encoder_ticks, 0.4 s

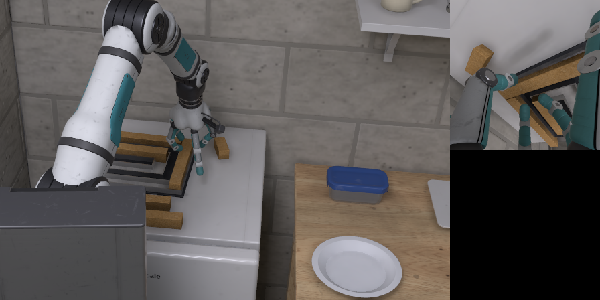R joints 23 43 91 8 33 -112, 666 -235 934, 24 -2 -97, 13 99 1, 44, tips 0 -30 147, 113 -37 129, 18 24 147, -18 24 146, -112 -36 129. Torso joints 731. Base. Camera -1000 -148 2016, 83 -9 -55, -8 -100 5
2310,2538,3078,2142,2424,777,44,0,-30,147,113,-37,129,18,24,147,-18,24,146,-112,-36,129,731,0,0,2048

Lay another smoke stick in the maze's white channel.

2332,2538,3078,2051,2270,703,44,0,-30,147,112,-36,130,18,24,147,-18,24,146,-113,-36,129,731,0,0,2048
